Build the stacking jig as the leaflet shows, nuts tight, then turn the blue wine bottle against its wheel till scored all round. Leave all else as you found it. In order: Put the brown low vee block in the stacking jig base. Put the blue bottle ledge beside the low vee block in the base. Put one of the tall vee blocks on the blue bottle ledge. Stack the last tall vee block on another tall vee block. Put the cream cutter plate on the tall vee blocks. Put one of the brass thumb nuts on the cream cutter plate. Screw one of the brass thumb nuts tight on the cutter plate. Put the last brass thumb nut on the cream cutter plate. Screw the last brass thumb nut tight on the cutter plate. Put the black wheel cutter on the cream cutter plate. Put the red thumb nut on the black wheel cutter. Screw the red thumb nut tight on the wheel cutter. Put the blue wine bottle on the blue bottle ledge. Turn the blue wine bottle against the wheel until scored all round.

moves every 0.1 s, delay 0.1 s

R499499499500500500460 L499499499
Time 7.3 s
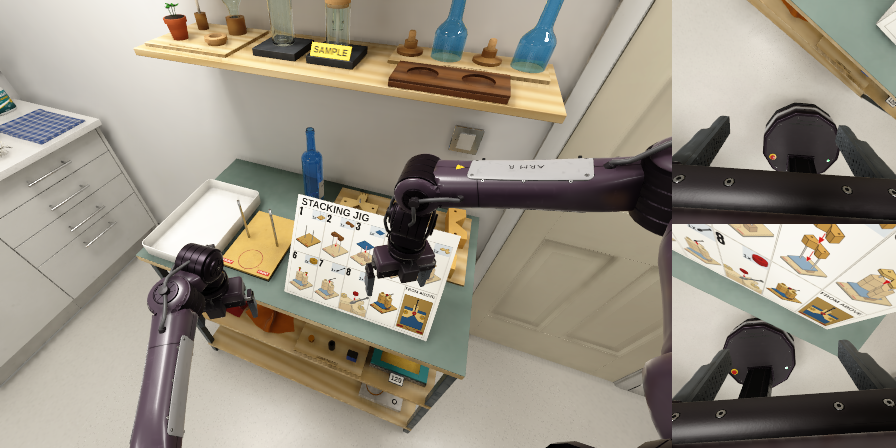C547 R532649340500600500598500520110e592550308 L436671333500600500598500520110e445624244 E489546

R500493499500500500460
R500483500500500500460
R501474511502504499460
R504468528504509498460e493486503
R506470543506513498471e485480506
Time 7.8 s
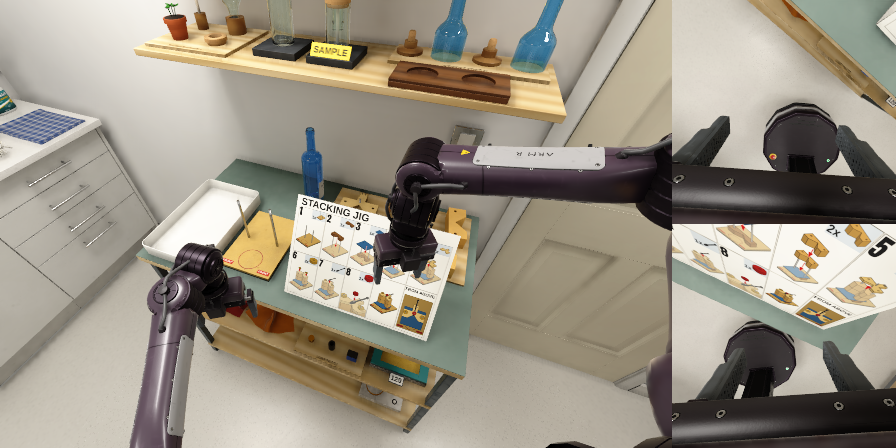C547 R533641345501600502599499516072e592548308 L436671333500600500598500520110e445624244 E489546

R507477554507515498500e478482509 L500500499
R507481559508516499500e477492510
R508482559509517499500e474496511
R509482558509517499500e470499512
R508481559509517500500e466502512
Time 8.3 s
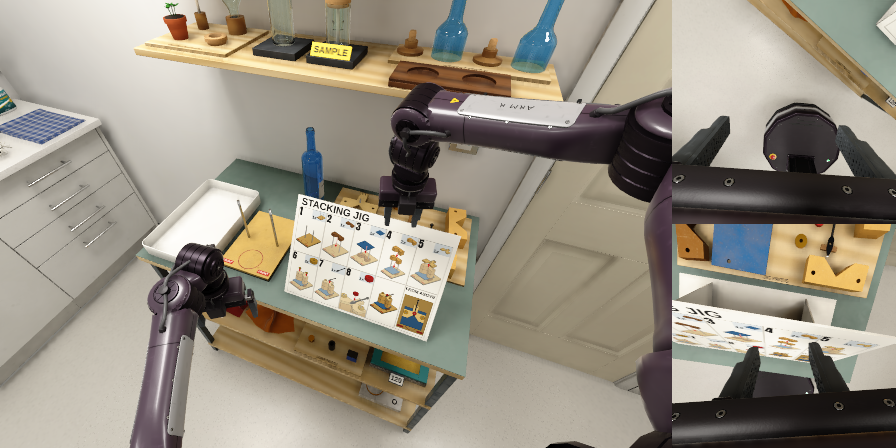C548 R537629375506599514599496486050e582540311 L436671333500600500598500520110e445624244 E489546

R507484550509515500500e466503511
R505488537507511500500e471504508
R503492522505507500500e480504505
R501496507
R501499499
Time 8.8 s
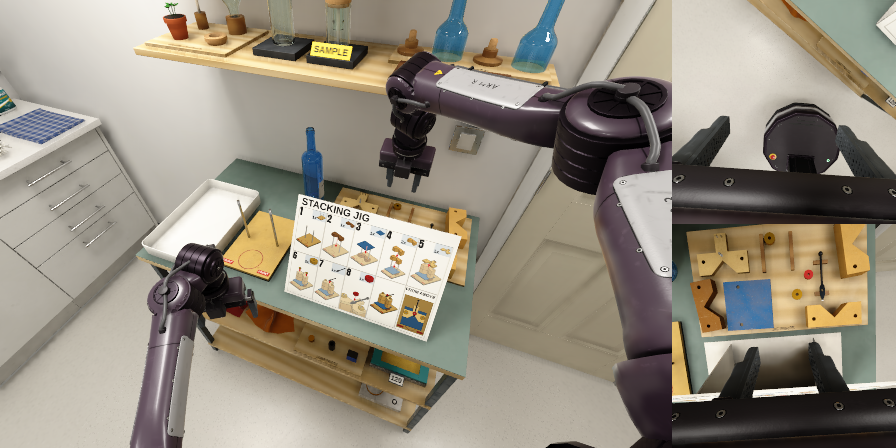C548 R540623397509597524594500465050e569541315 L437671332500600500598500520110e445624243 E489546

hold
R500499498
hold
hold
L499498500501500500500
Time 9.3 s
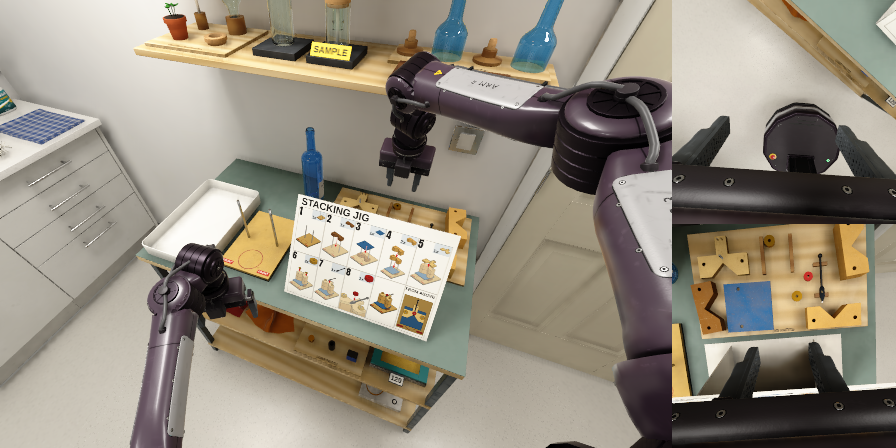C548 R540623397509597524594500465050e569541315 L436671332500600500598500520110e445624244 E489546

L501495504502501501500
L503492509504501503500
L505488514505501505500
L507484518507502506500
L510481521509503506500
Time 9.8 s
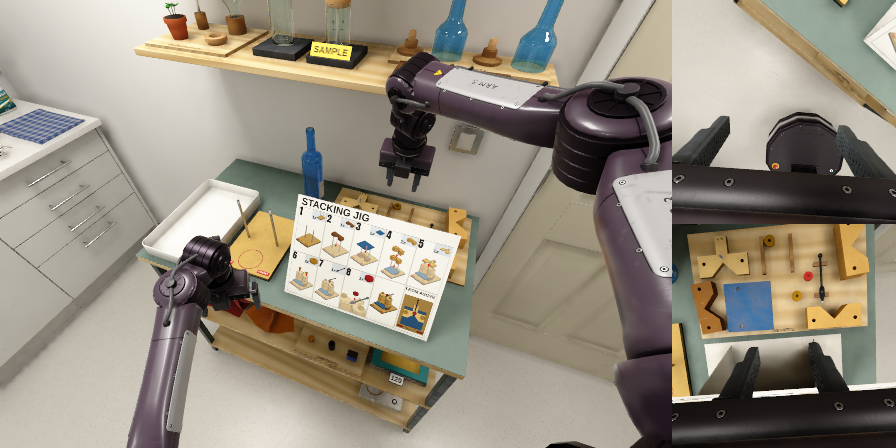C547 R540623397509597525594500465050e569541315 L438667338494600506598505518110e443624245 E489546

L513478523510503506500e488493516
L515476524512503507500e485491518
L517475524513504507500e481490518
L518476522514505507500e479489518
L519477520514506507500e476487518
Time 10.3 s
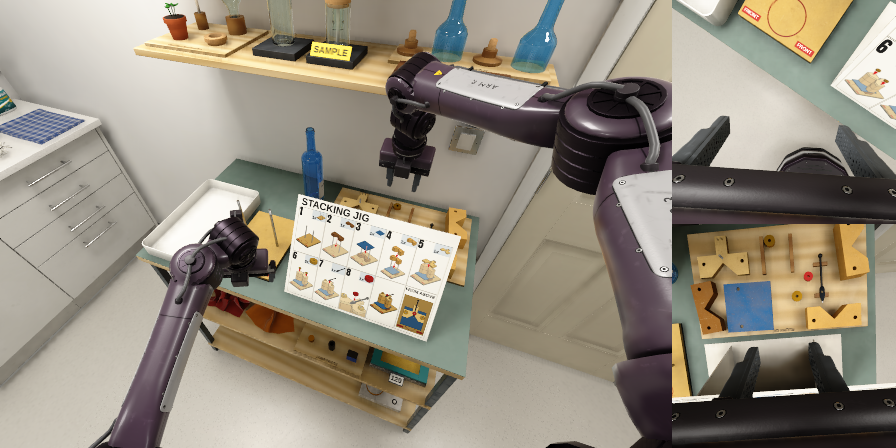C548 R540623397509597524594500465050e569541315 L446655351482594528598515514110e435621251 E489546

L519481516514507506500e474484517
L519486511513507504500e473482517
L516494504510507503500e473480516
L511501497508507503500e471478515
L503508492505507503500e468475513
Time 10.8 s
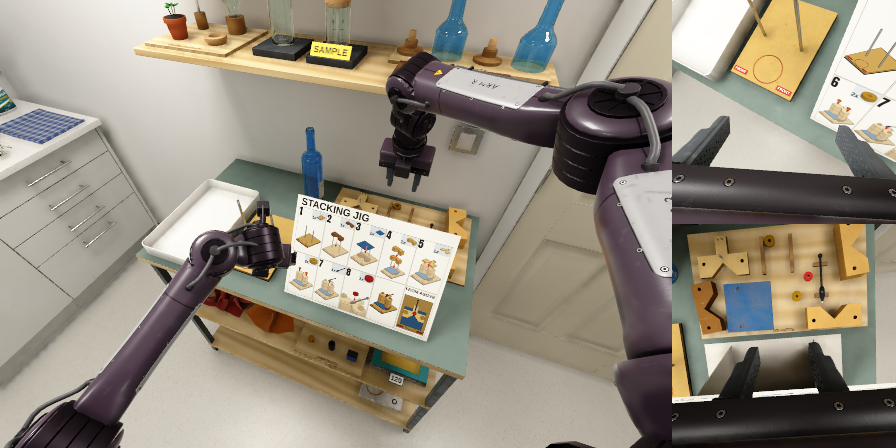C548 R540623397509597524594500465050e569541315 L456648358478583551597522506110e420612259 E489546

L491513488503506501500e465471510
L477515485501503499500e459466506
L463517481498501497500e457463500
L454518475495499495500e457460494
L448519467493496494500e460460489
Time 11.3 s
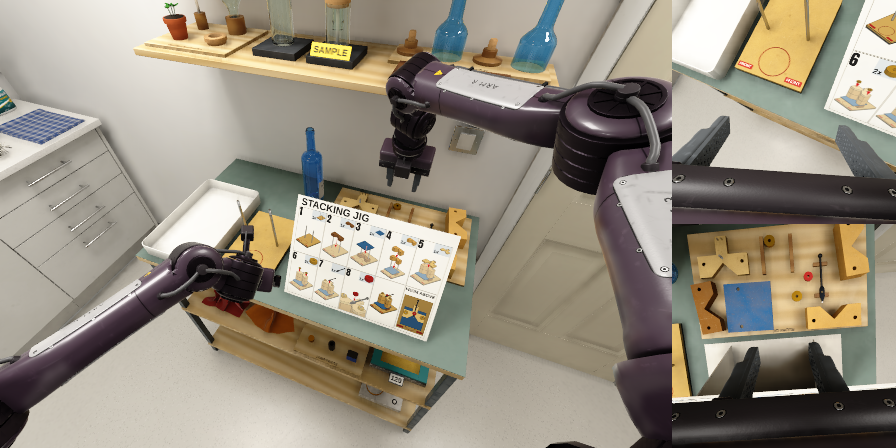C548 R540623397509597524594500465050e569541315 L445657350482582555598522500110e399596262 E489546

L445519459490492494500e464462485
L444518453488489493500e470465481
L446516448487487492500e474466478
L450514444487485492500e478470476
L456512443487484492500e482474476
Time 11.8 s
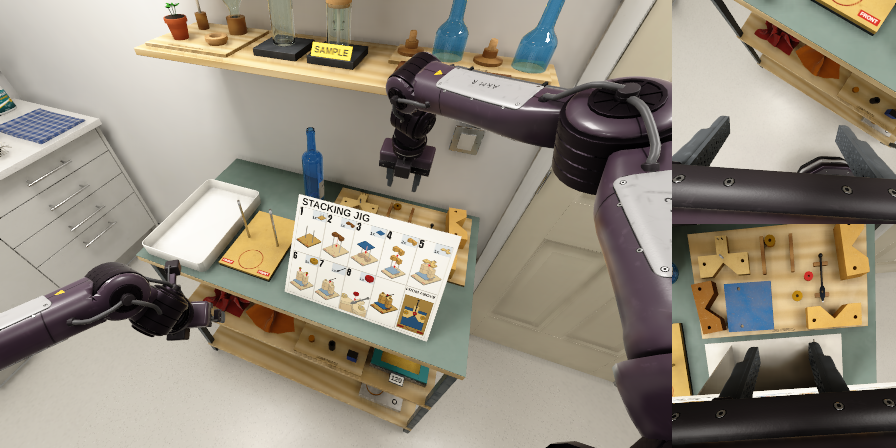C548 R541623397509597524594500465050e569541315 L416667326485593534598510515110e380575252 E489546

L464509443488483492500e486478476
L472506446488483492500e489481478
L479505450489484493500e492486480
L485503456491485494500e494489482
L491502461492487494500e496492485
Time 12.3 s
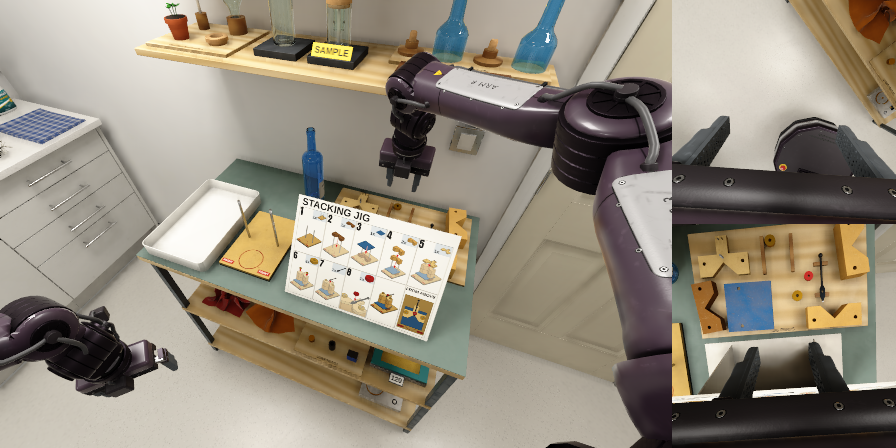C547 R541623397509596524594500465050e569541316 L400671297493599510590502544110e372563237 E489546

L495501469494490495500e498494490
L497500477495493496500e499496494
L499499485497495497500
hold
L501500498
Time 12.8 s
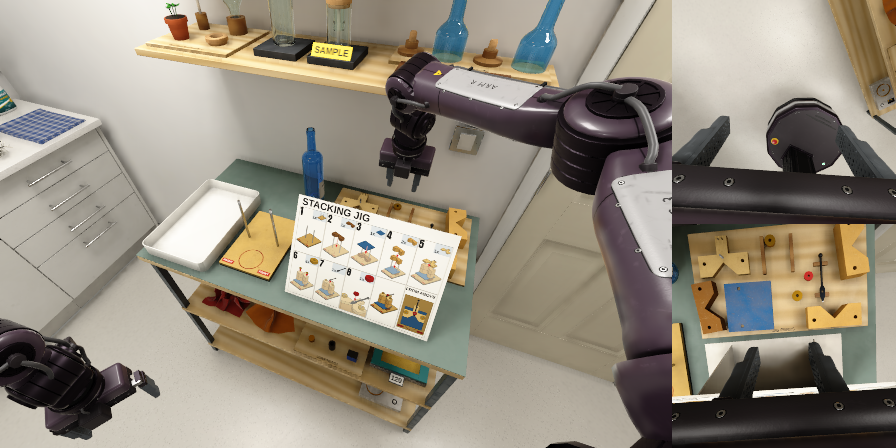C547 R541623397509596524594500465050e569541316 L397672284500600500582500558110e370560229 E489546

hold
hold
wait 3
L502498498
hold
hold
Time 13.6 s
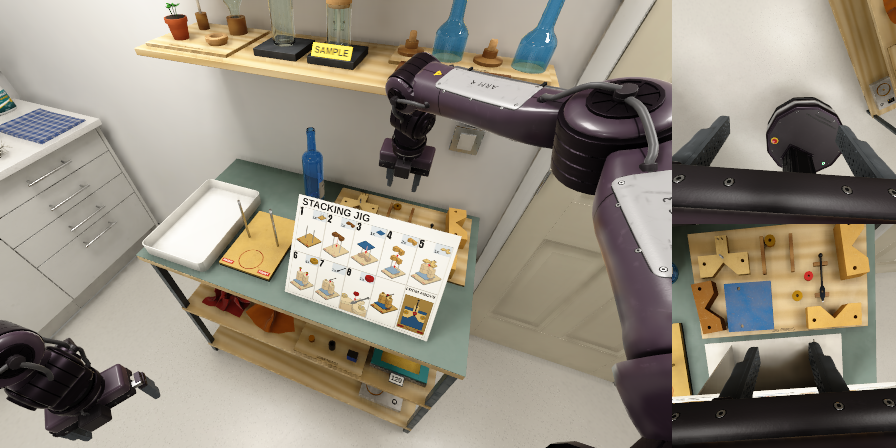C547 R541623397509596524594500465050e569541316 L397672284500600500582500558110e370560228 E489546

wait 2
R500500498 B501500499
B502501498
R499500497500499500500 B502502497
R498500497 B503502496
R497499496500499500500 B504502495
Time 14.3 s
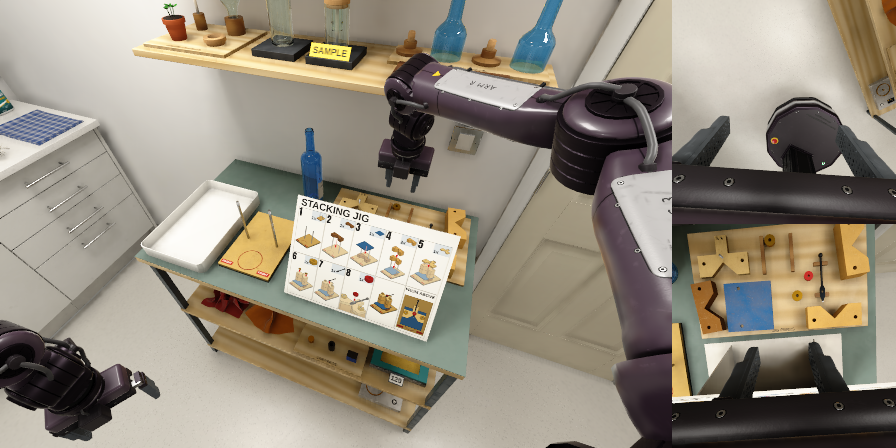C547 R540623397509597524594500466050e569541316 L397672284500600500582500558110e370560228 E489546

R497499496 B505503494
R497499496500499500500 B505504493
R496499496500498500500 B506504492
R496499495500498501500 B506504491
R495500494500498501500 B507505490
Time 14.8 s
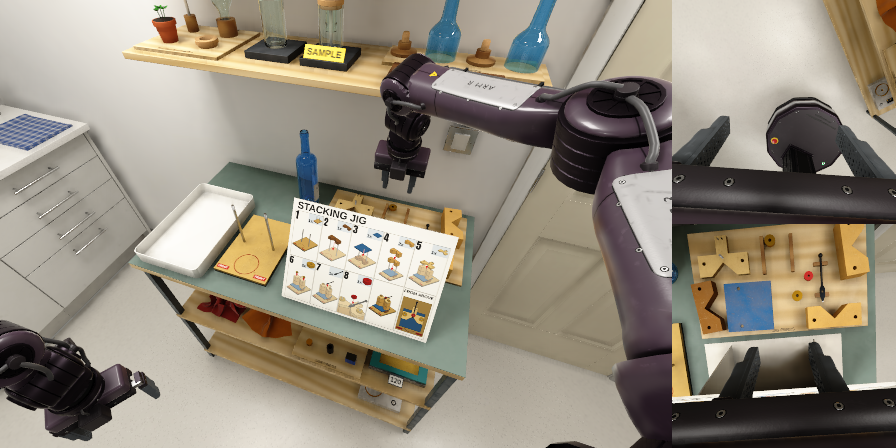C547 R537623395509597525595500468050e569541316 L397672284500600500582500558110e370560228 E489546

R495500494500498500500 B508505489
R494499494500497500500 B509505489
R493499494500497500500 B509506488
R493500494500498500500 B510506487
R492500493500497500500 B511506486
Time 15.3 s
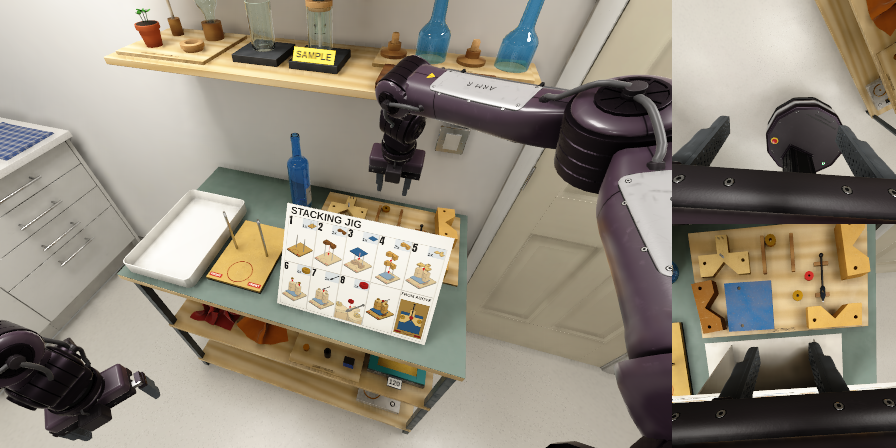C547 R533623393507597525596500472050e570540315 L397672284500600500582500558110e370560227 E489546

R492499492500497500500 B511507486
R493499492500497500500 B511508485
R492500491500497500500 B512508484
R491500491500497500500 B512507483
R491500492500497500500 B513508483
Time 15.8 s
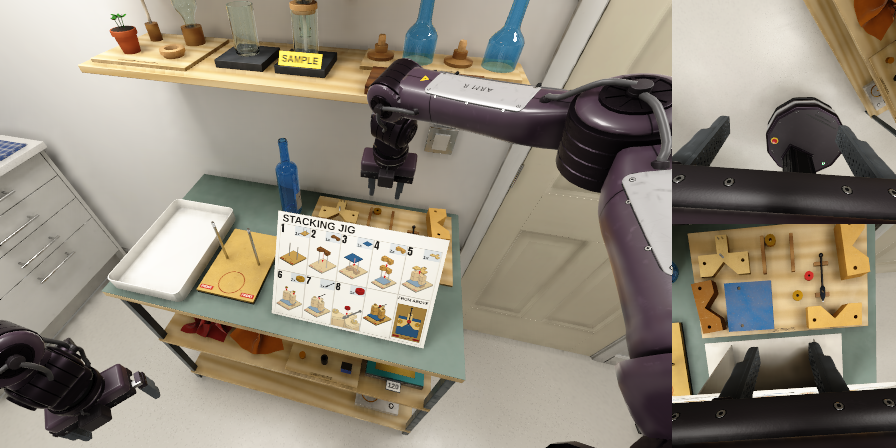C547 R528623389506597525598500478050e570540315 L397672284500600500582500558110e371560227 E489546

R491500491500496501500 B513508483
R491499491500496501500 B513508482
R491499490500496500500 B514508482
R492499489500496500500e496496500 B514509482
R491500490500496500500 B514509482
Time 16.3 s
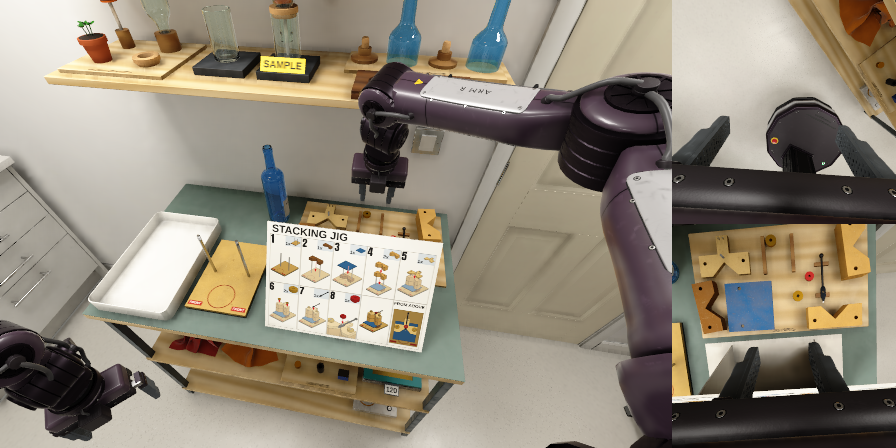C547 R522623385504597526599500485050e571540315 L397672284500600500582500558110e371560227 E489546

R490499489500496500500 B514509481
R490499489500497500500 B515509481
R491499489500497500500 B515509480
R491500489500496500500 B514509480
R492500489500496500500 B514509481
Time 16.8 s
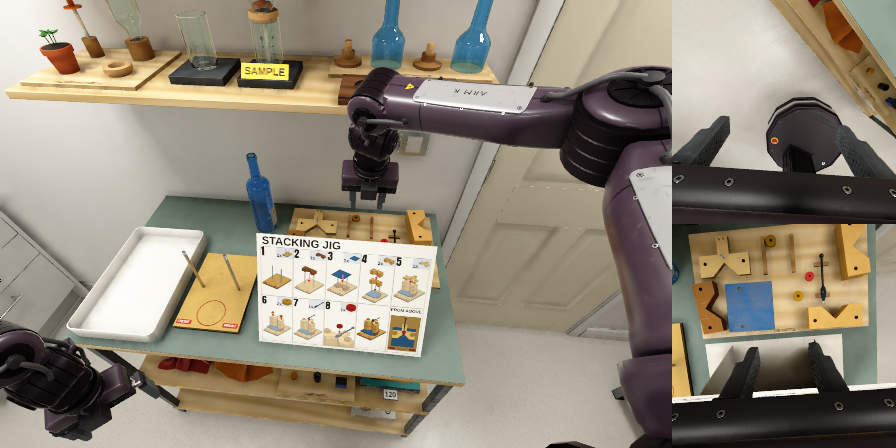C547 R517623379502596526600500492050e571538315 L397672284500600500582500558110e371560227 E489546

R492499488500496500500 B515509481
R492499488500496500500 B515509481
R492500489500496501500 B514509481
R492500489500496501500 B514509482
R493499488500496500500 B514509482
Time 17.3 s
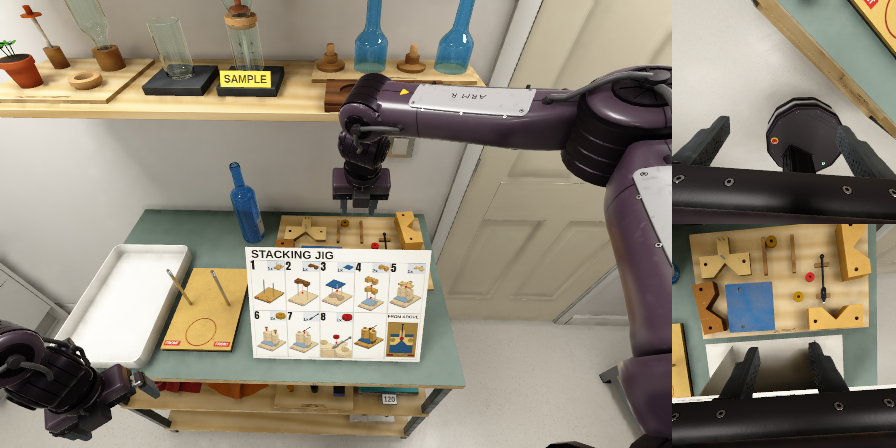C547 R511623374500596526600500500050e571538315 L397672284500600500582500558110e371560227 E489546

R493499488500496500500 B513509482
R493499489500497500500 B513508482
R494499489500497500500 B513508482
R495500489500497500500 B513508483
R495500489499497500500 B512508484
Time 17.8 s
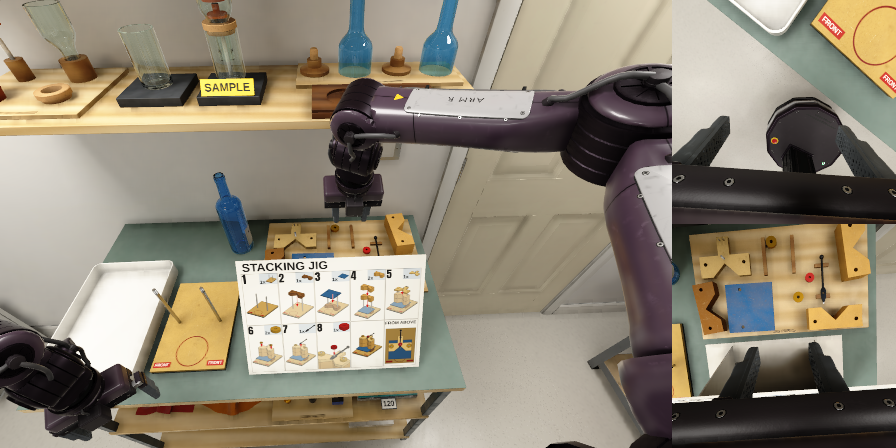C547 R507623368499596526600500506050e571537315 L397672284500600500582500558110e371560227 E489546

R494500489499497500500 B512507485
R494499489500496500500e496497500 B512507485
R495499490 B511507485
R496499491500497500500 B510507486
R496499491500497501500 B509506487
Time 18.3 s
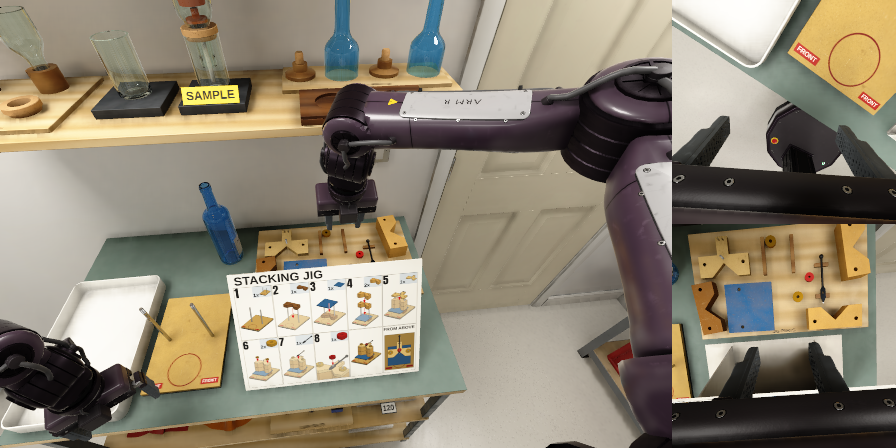C547 R503623363497597526599499512050e570536315 L397671284500600500582500558110e371559227 E489546

R497499491500498501500 B509506488
R498500491500498500500 B509505489
R498500493500498500500 B508505490
R497499494500498500500 B507505490
R498499493500498500500 B507504491
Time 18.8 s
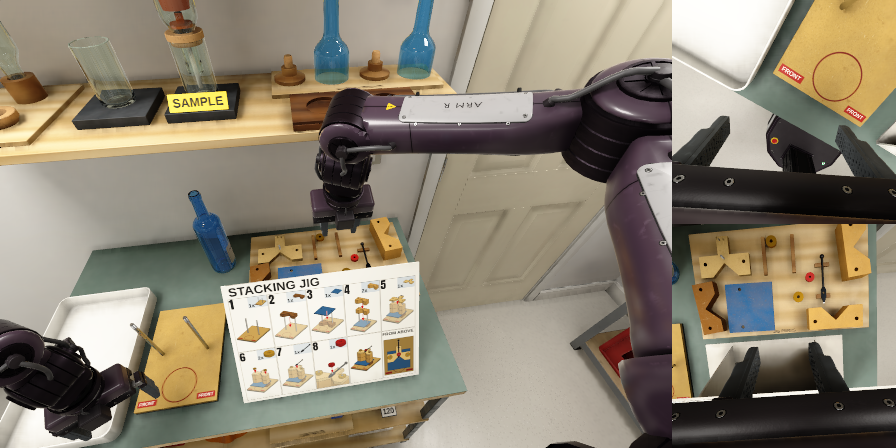C547 R501623359496597525599500517050e570536315 L397671284500600500582500558110e370559228 E489546

R498499493500498500500 B506504492
R499499495 B505503493
R500499495500499500500 B504503494
R500499495 B504502495
B503502496
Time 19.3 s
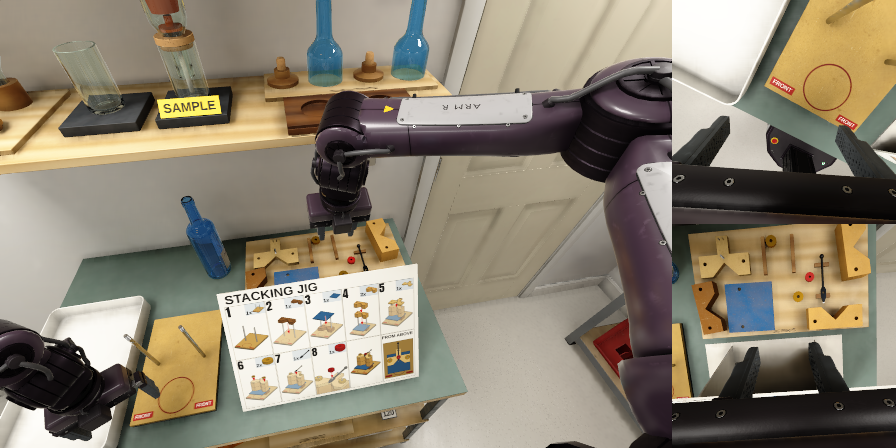C547 R500623357495597525598500519050e570536315 L397671284500600500582500558110e370559228 E489546

R500500498500499500500 B502501497
R501500498
R501499497
hold
hold
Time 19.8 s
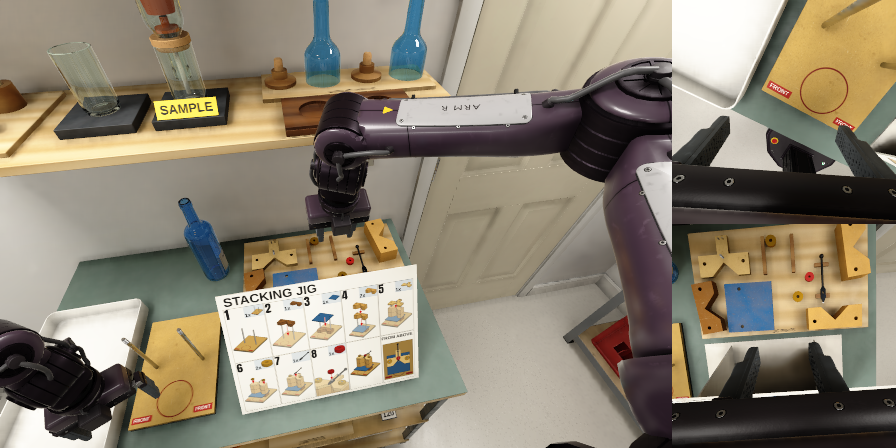C547 R499623356495597525598500520050e570536315 L398671284500600500582500558110e370559228 E489546

hold
hold
hold
R502499499
Re499503500 L501498499e500504500
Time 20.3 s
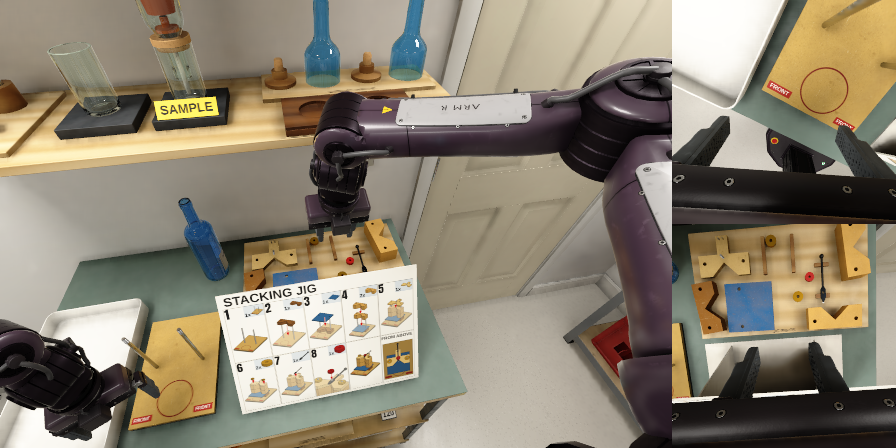C547 R499623356495597525598500520050e570536315 L397671284500600500582500558110e370559228 E489546

Re499505499 Le500507499
Re498507499 Le500508498
R501498499e498507499 Le500510498
Re498508499 Le500511497
Re498510498 Le499513497
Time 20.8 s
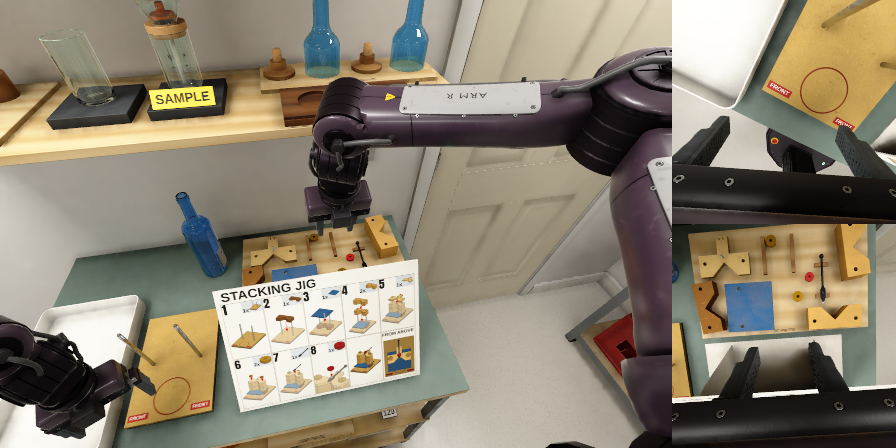C547 R499617356495597525598500520050e570533314 L397666284500600500582500558110e370558226 E489546

Re498511498 L502498499e499515496
Re498512498 Le500516496
Re498511498 Le500516497
Re498511498 Le500516497
Re497510498 Le500515498
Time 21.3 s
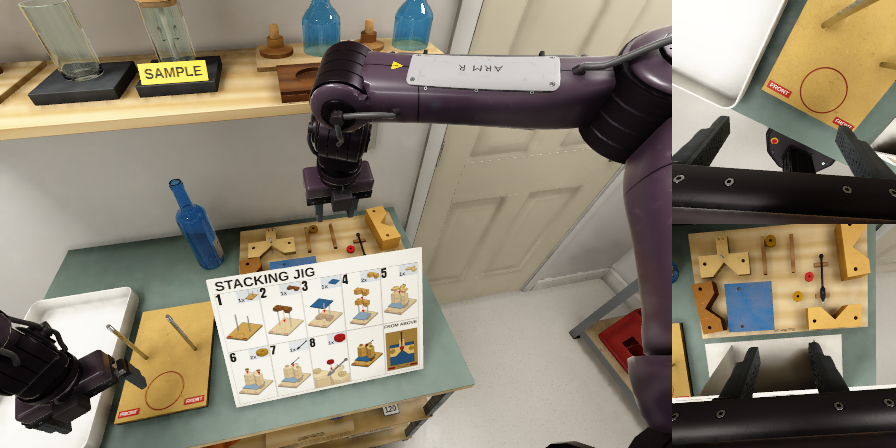C547 R499607356495597525598500520050e571528313 L397655284500600501582500558110e369555223 E489546

Re497510498 Le500515499
Re497511498 Le500515499
Re497511497 Le500515499
Re496512497 L501500499e500517499
Re496512497 Le500519499
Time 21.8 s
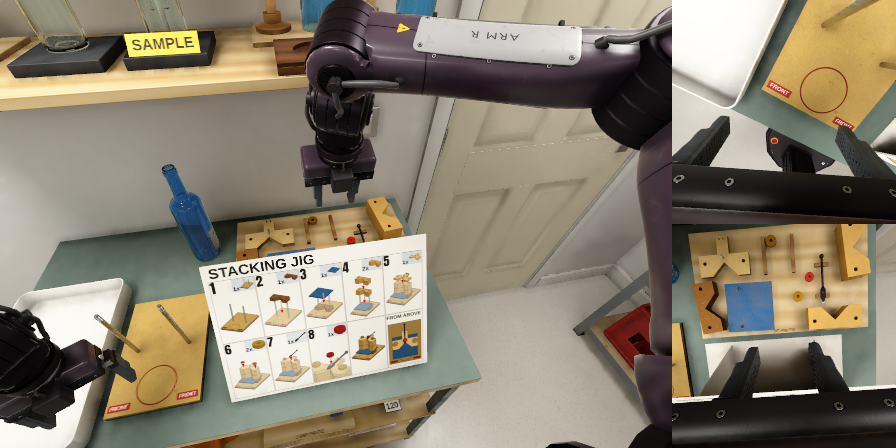C547 R499596356495597525598500520050e570524311 L397645284500600501582500558110e369553220 E489546

Re496512497 Le500518500
R501500499e496510498 Le500514501
Re497507499 Le500510502
Re497503499 Le500507503
hold
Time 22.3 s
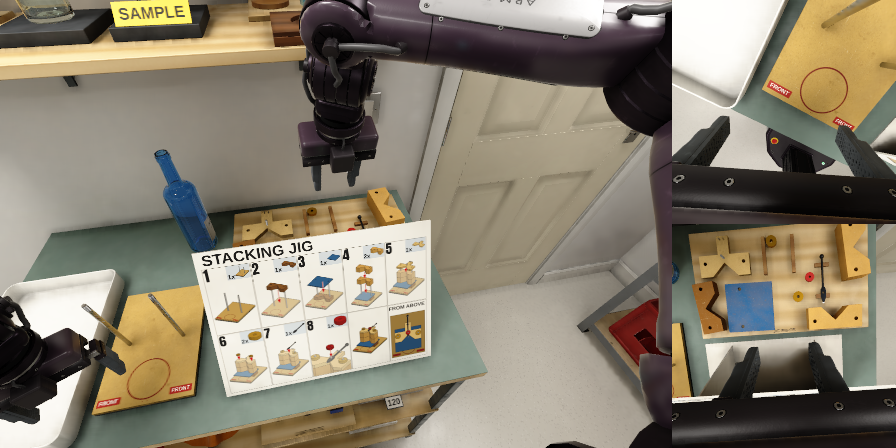C547 R499588356495597525598500520050e570520310 L397637284500600500582500558110e369553218 E489546

Re498502500 Le500502503
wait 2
R502500499
hold
L501500499500500500460
L506505502500500500460
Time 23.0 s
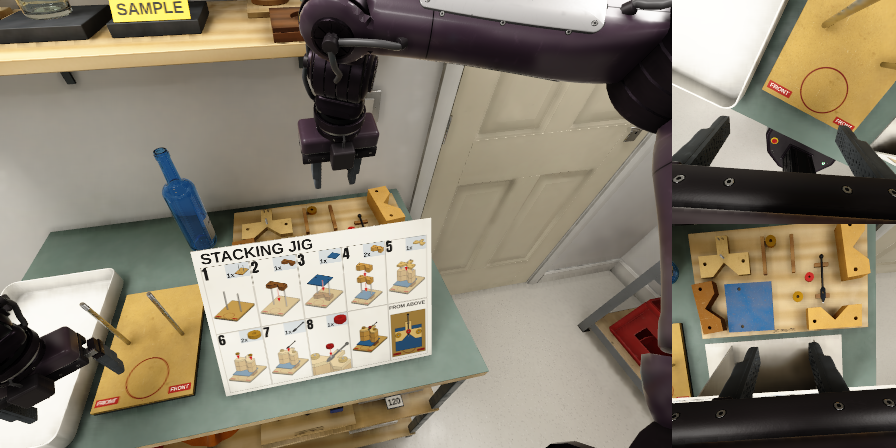C547 R499587356495597525598500520050e570520309 L397636284500600500582500558110e369553218 E489546

L513512507500500500460
L501516513500502500460
L476516518500505500460
L458513519500506500500
L449508516501506500500
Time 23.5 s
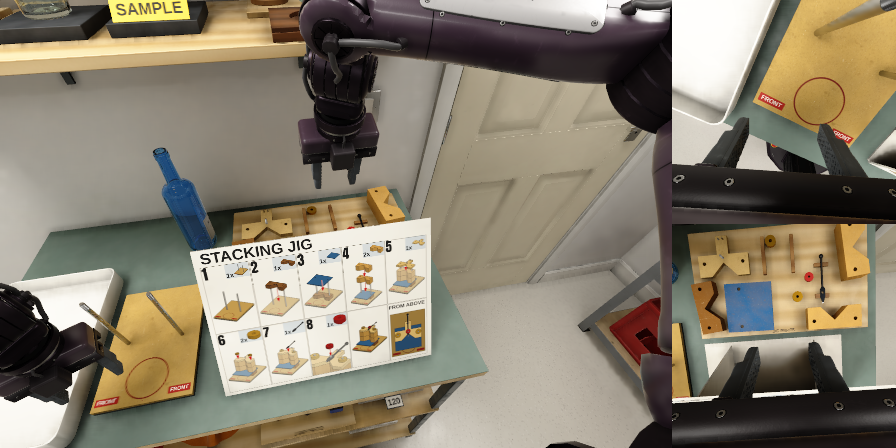C547 R499587356495597525598500520050e569520309 L395642290500600500584500555065e369554224 E489546

L448505517501507500500
L450504520501507501500
L460503530500507501500e504498533
L475503542500506501500e507498549
R502500500 L496502550501505501500
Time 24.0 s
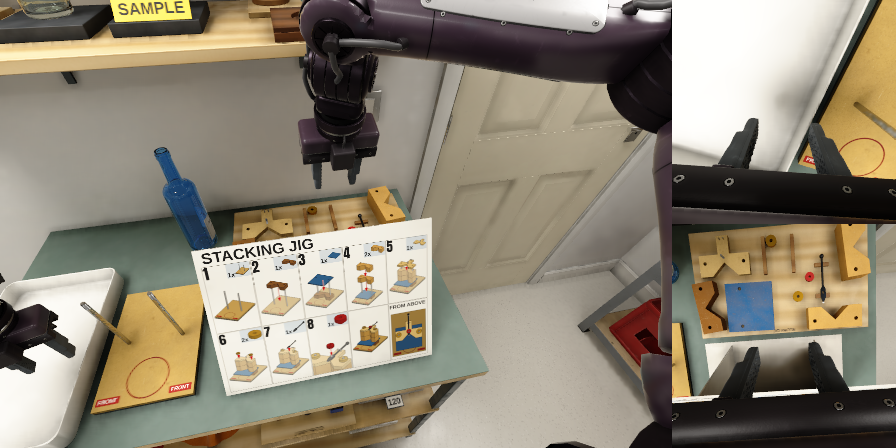C547 R499587356495597525598500520050e570520309 L368646302501600500590499543052e371554232 E489546

L517501549500503501500
L531499546
L538499542
L540499540501501500500e525497545
L541498541e530495546
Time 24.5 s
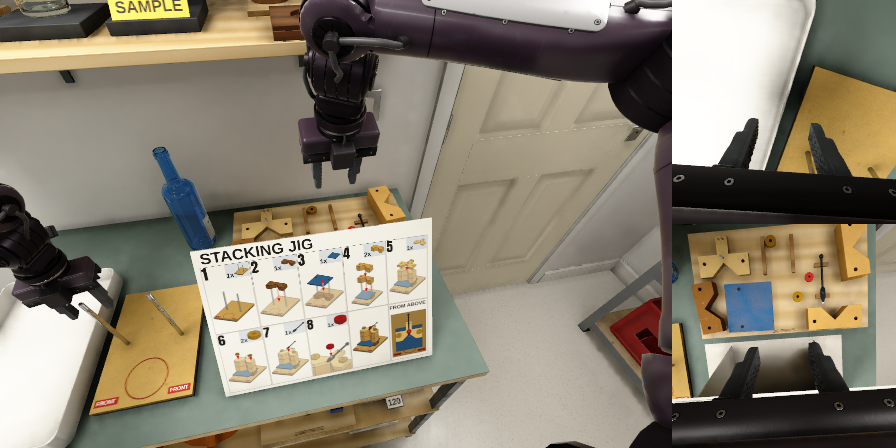C548 R499587356495597525598500520050e570519308 L376647327500600499592500539052e379555257 E489546

L540497541
L541499540
L542499537500501501500
L546498533500502500500
L550497527501502500500
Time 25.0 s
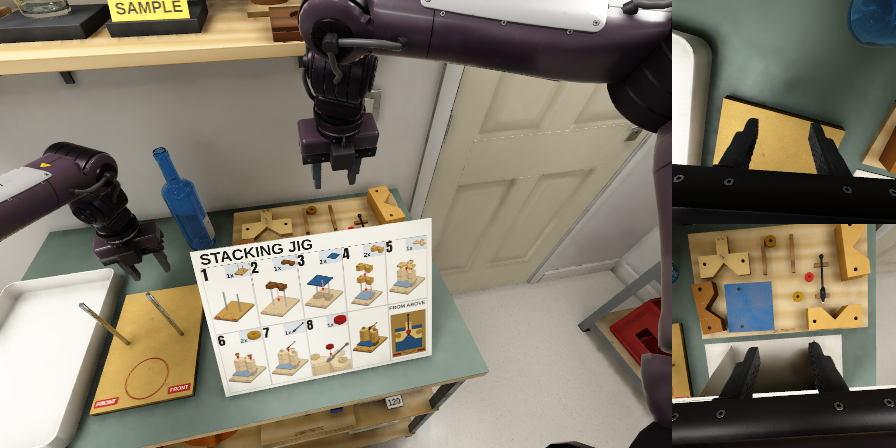C548 R499587356495597525598500520050e570520308 L398647350500600500593500538052e398555279 E489546

L553497520501503500500
L554496514500503500500
L556496509500503500500e539496516
L553501506501504500500e534497514
L545507504501504501500e535506511
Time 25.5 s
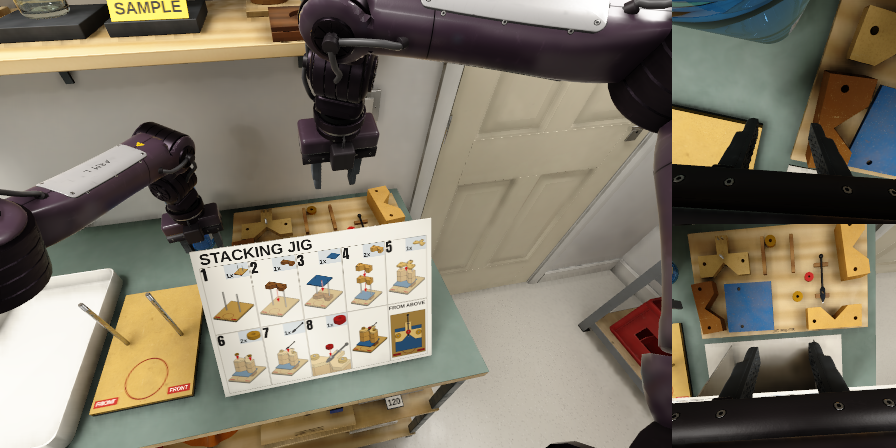C548 R499587356495597525598500520050e569519308 L427646362501600500594499533052e418556290 E489546

L530513502500502500500e533513508
L513516499
L502512498
hold
hold
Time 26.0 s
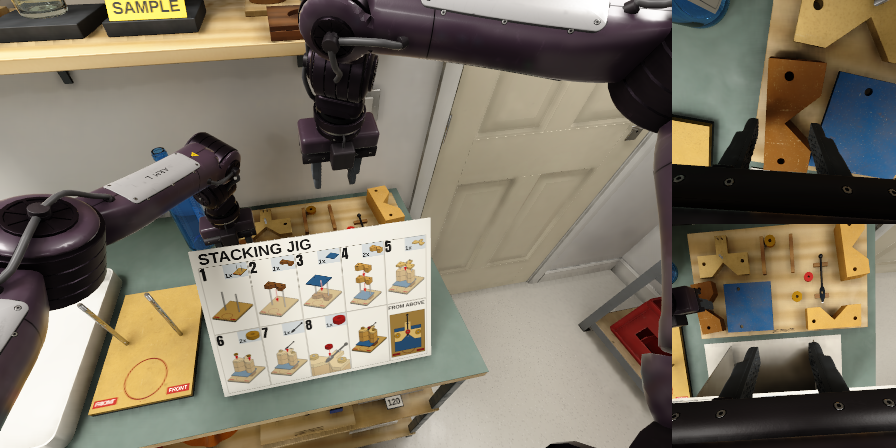C548 R499587356495597525598500520050e569519308 L440652364500600500596500529052e429559293 E489546

hold
hold
hold
L500500496
L499500495
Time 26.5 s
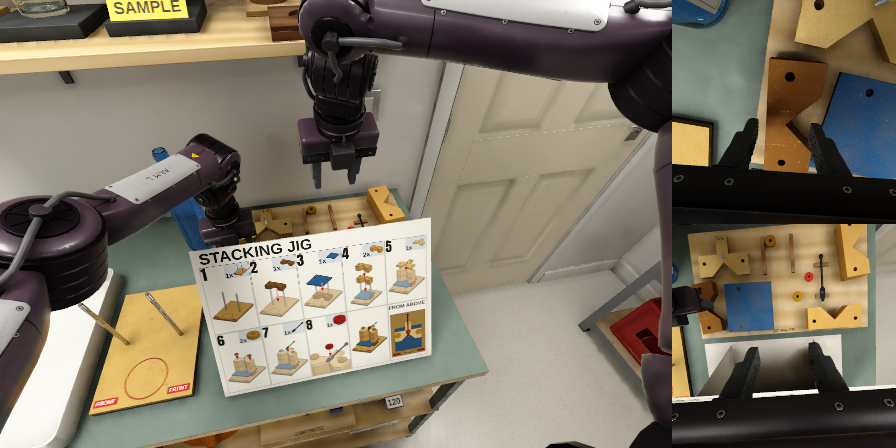C548 R499587356495597525598500520050e569519308 L440652364500600500596500529052e429560293 E489546

L499499495
hold
hold
hold
L499505496
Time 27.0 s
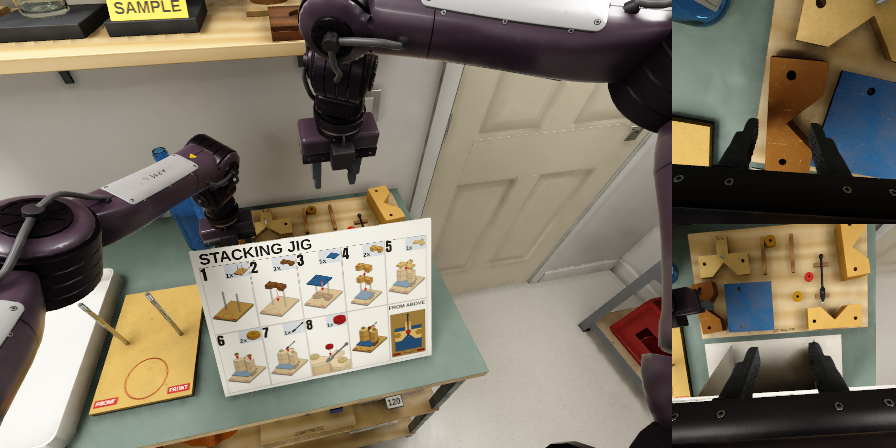C548 R499587356495597525598500520050e569519308 L440652364500600500596500529052e428559293 E489546

L498511495500500501500
L498513495
L499511497
L500507497
hold
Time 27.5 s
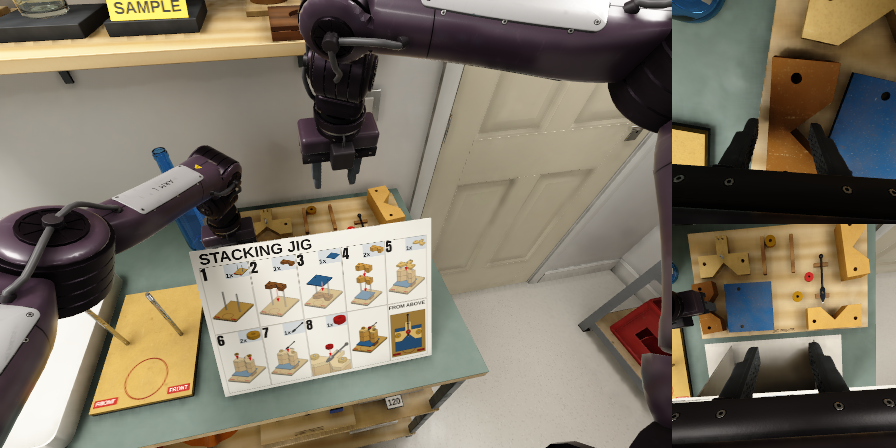C548 R499587356495597525598500520050e569519308 L439658363500600500596500529052e430563293 E489546

hold
hold
hold
L500499496500500500468
hold
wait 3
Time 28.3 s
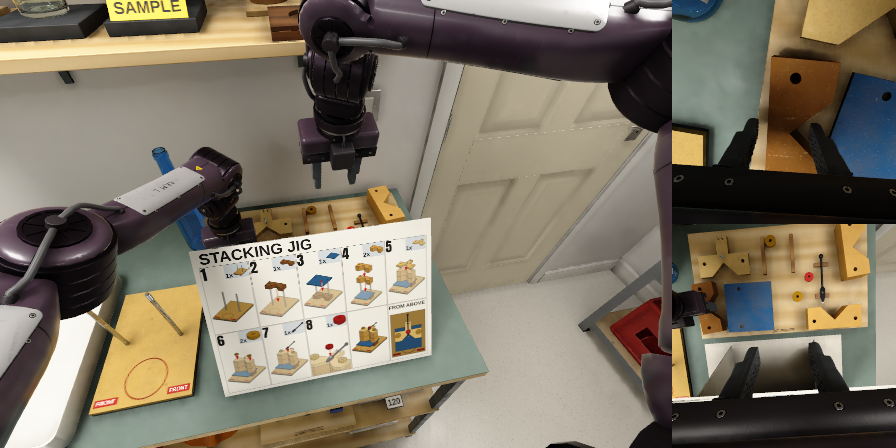C548 R499587356495597525598500520050e569519308 L439658363500600500596500529048e430563293 E489546

hold
L500496497
L500486497
L498474496501502500500
L492465493500514500500
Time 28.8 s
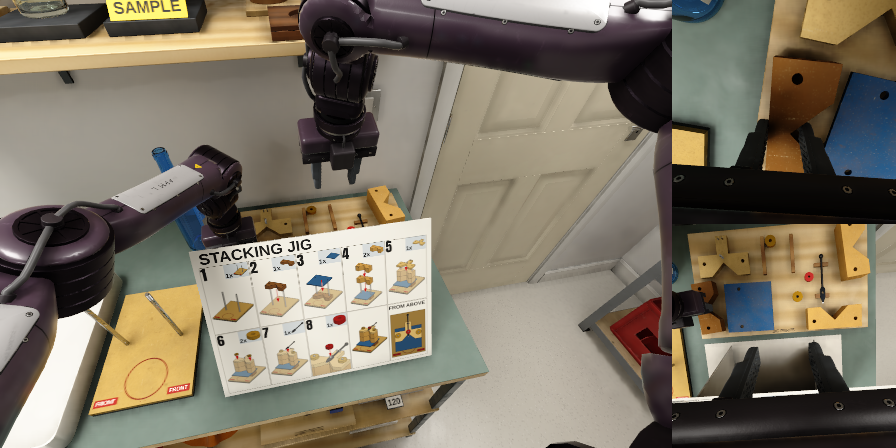C548 R499587356495597525598500520050e569519308 L439656363500600500596501529031e429562293 E489546

L485464490500527500500
L478477487500539500500
L474493485500548500500e480483491
L473500485499551500500e485484493
L473498486499551500500
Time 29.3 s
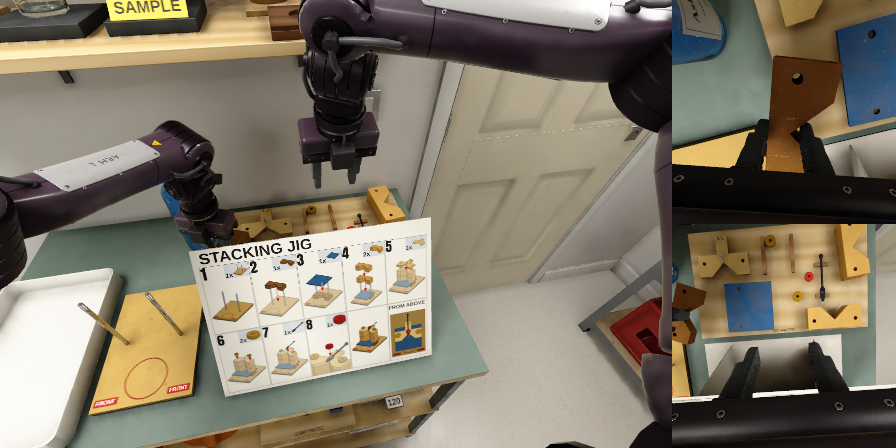C547 R499586356495597525598500520050e569519308 L430643359500600501596501472031e414549289 E489546

L474493483500551500500
L475488477500549500500e475487484
L481472471500540500500e472479478
L489459465500528500500e474471474
L497451463500515500500e478469472
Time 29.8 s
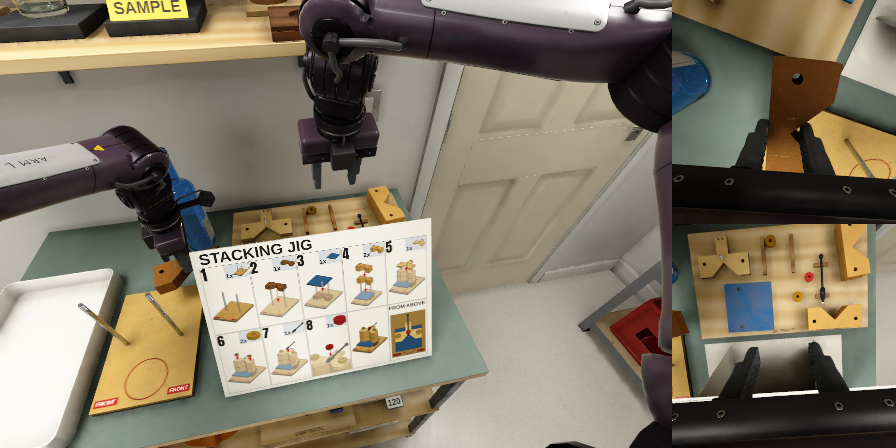C548 R499587355495597525598500520050e570519308 L417638348500600500537500407031e401539279 E489546

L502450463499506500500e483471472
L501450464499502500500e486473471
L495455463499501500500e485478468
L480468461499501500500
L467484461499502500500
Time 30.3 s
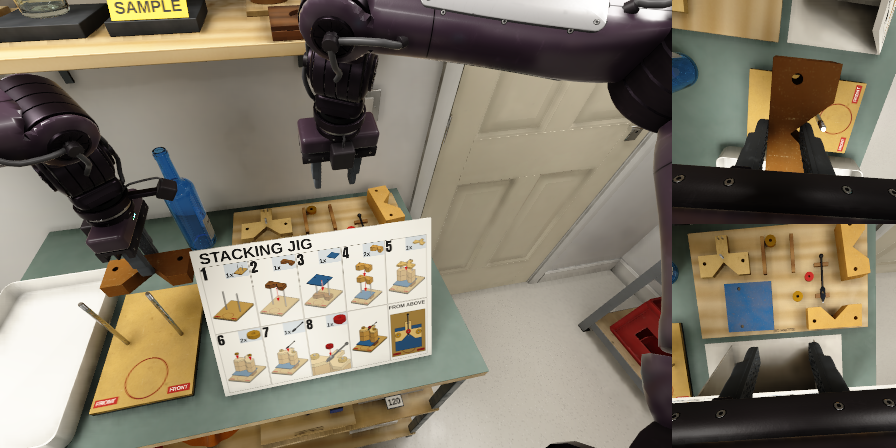C547 R499587356495597525598500520050e569519309 L415612329500600501522501402031e388523261 E489546

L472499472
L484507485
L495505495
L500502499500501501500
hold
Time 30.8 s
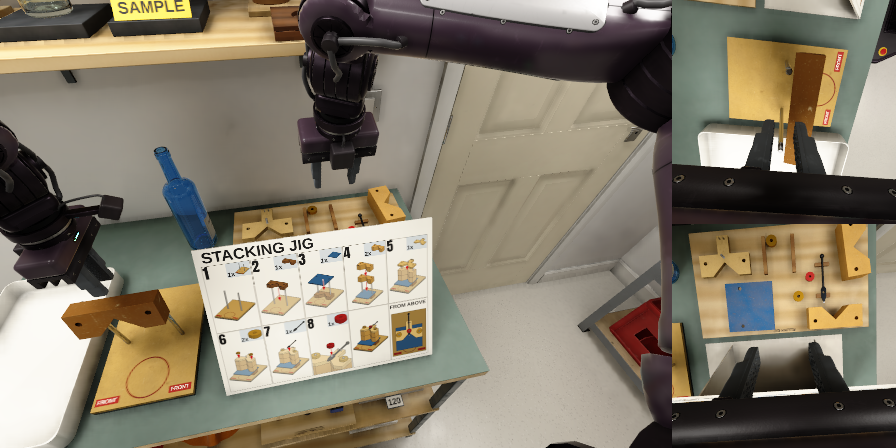C547 R499586356495597525598499520050e570520309 L404610317501600500520500402020e381525248 E489546

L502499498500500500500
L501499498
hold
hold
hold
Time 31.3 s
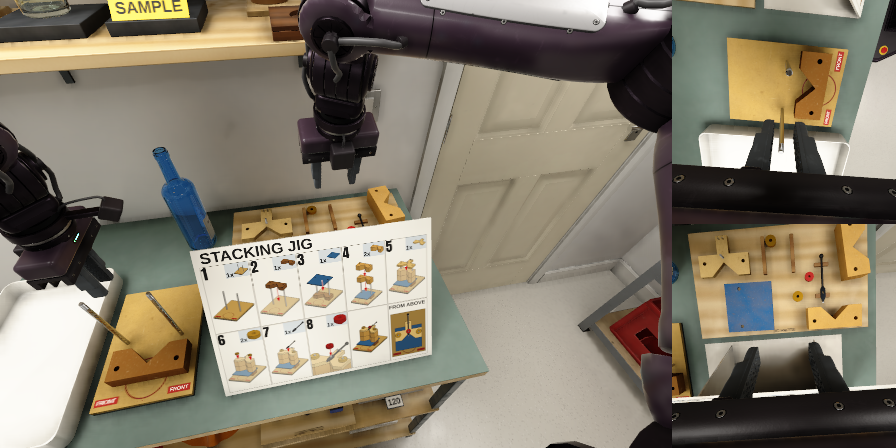C547 R499586356495597525598500520050e569520309 L404611317500600500519500402020e380525248 E489546

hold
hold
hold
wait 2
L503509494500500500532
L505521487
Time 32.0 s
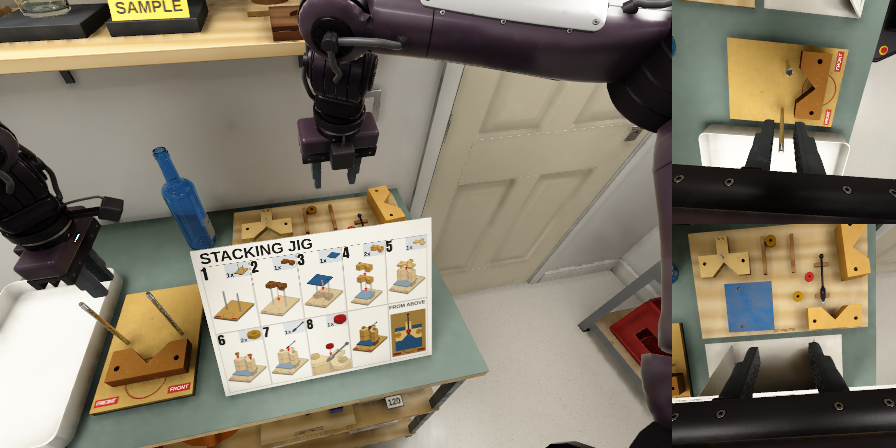C547 R499587356495597525598500520050e569519309 L404611317500600500519500402020e380525248 E489546

L507535480
L508543476
L509547474
L509547475e493525498
L508545480e493529499
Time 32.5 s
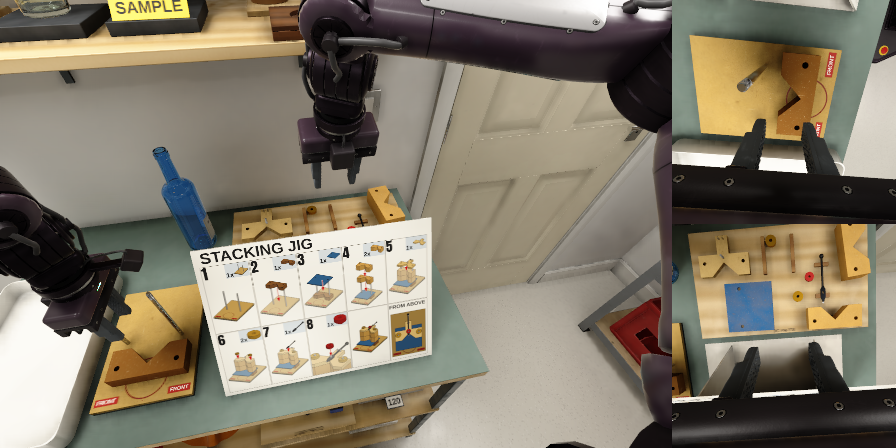C547 R499586356495597525598500520050e569520309 L407630306500600500519500402044e376534245 E489546

L506540485e496528502
L503530492e498521503
L501519497e501513506
L501508499e502505506
Le501501503
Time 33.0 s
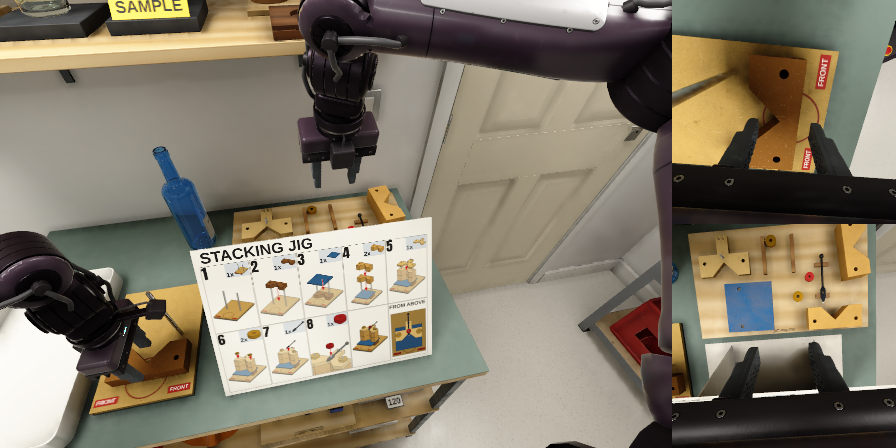C547 R499586356495597525598500520050e569519309 L410650300500600500519500402052e374546245 E489546

L501499499
hold
L501499499
hold
L502499500
L502499501
